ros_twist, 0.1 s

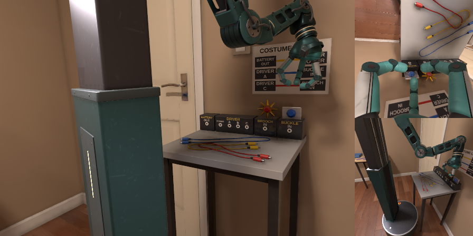R 506 -9 214, -2 26 -97, 3 97 26, 31, tips 0 -24 137, 21 12 136, -21 12 136. Base. Camera -265 -487 273, 52 84 -18, 84 -54 -5

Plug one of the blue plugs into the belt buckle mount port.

twist: {linear: {x: 0.001, y: -0.001, z: -0.021}, angular: {x: 0.00, y: 0.00, z: 0.00}}
gripper: {position: 0.032}
thumb: {thumb_x: 0.000, thumb_y: 0.000, thumb_z: 0.000}
index: {index_x: 0.000, index_y: 0.000, index_z: 0.000}
middle: {middle_x: 0.000, middle_y: 0.000, middle_z: 0.000}
cmd_vel: {linear: {x: 0.000, y: 0.000}, angular: {z: 0.00}}
